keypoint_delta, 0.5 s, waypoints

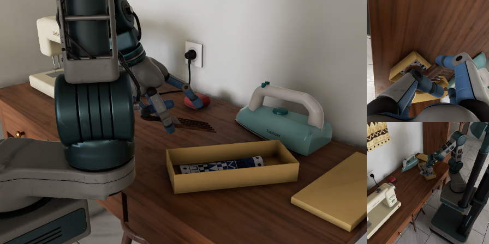R -46 373 862, 38 92 12, 87 -40 28, 40, tips 0 28 121, 36 0 159, 0 87 159, -38 0 159. Camera 488, 0 40 92, 100 1 0

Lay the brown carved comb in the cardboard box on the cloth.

R590499456495502495507500484t500500500i495500499m500500500r504500499
